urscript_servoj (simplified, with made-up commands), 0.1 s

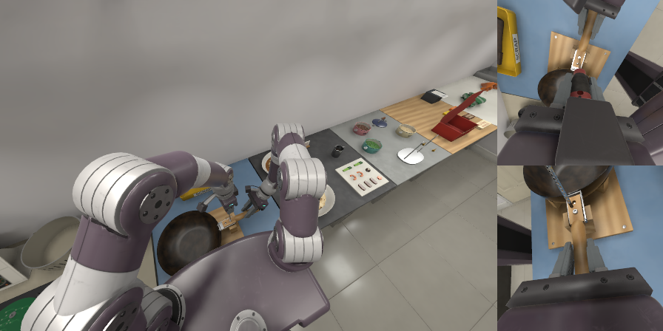R joints 23 39 47 95 60 43 9, 301 -150 112, -11 69 -72, 99 1 -14, 27. L joints -48 12 30 103 0 34 -34, 296 -70 269, 1 0 -100, -99 -14 -1, 33. Torso joints 883. Base. Camera 10 -33 892, 56 -25 -79, -41 -91 0
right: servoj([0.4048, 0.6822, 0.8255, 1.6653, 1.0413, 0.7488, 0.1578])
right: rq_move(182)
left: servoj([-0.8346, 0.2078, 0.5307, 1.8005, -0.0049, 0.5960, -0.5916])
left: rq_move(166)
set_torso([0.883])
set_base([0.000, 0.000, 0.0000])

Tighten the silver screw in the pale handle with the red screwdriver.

right: servoj([0.4069, 0.6790, 0.8272, 1.6664, 1.0448, 0.7485, 0.1528])
right: rq_move(208)
left: servoj([-0.8310, 0.2152, 0.5282, 1.7925, -0.0014, 0.5992, -0.1311])
left: rq_move(191)
